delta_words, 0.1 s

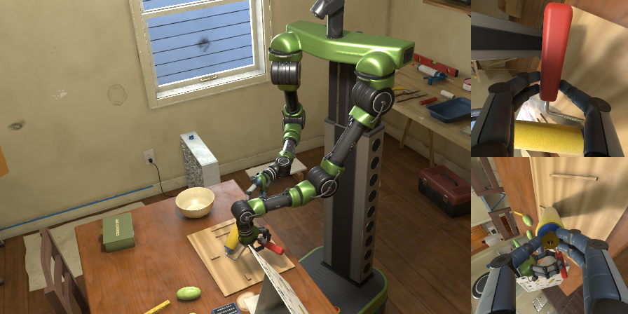R -37 1241 1668, -52 64 -57, 57 75 34, 21, tips 0 -20 146, 12 18 147, -12 18 147. L 7 1307 1499, 48 74 47, -49 67 -55, 24, tips 0 21 145, 12 -20 146, -12 -20 146. Base. Camera 2166, -4 51 86, 100 8 0

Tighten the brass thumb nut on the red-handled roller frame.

R left 1 tipnear 10 cw 13 tipright 10 close 18t500530485i500481492m500477490 L right 0 tipaway 0 close 15t500474490i500525488m500527487 B500500500
